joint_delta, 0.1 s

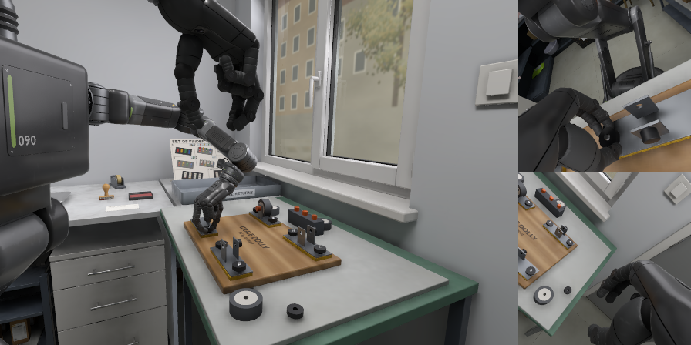R joints -23 132 43 121 112 -43 24, 416 -157 347, 0 0 -100, 82 58 0, 37, tips 15 21 124, 24 72 125, 6 73 125, -10 40 66, -22 39 59. L joints 89 58 -110 102 120 -76 -110, 331 254 56, 0 0 -100, 81 59 0, 19, tips 21 -30 124, 23 -65 125, 5 -63 124, -10 -43 56, -22 -42 51. Torso joints 274. Base. Camera 467 -503 335, 1 99 -15, 100 0 2

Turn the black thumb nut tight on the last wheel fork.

R500500500500500500500499t500500500i500500500m500499500r500500500l500500500 L500499500501499498498486t499496499i500502500m500501500r500500500l501501501 B500500500
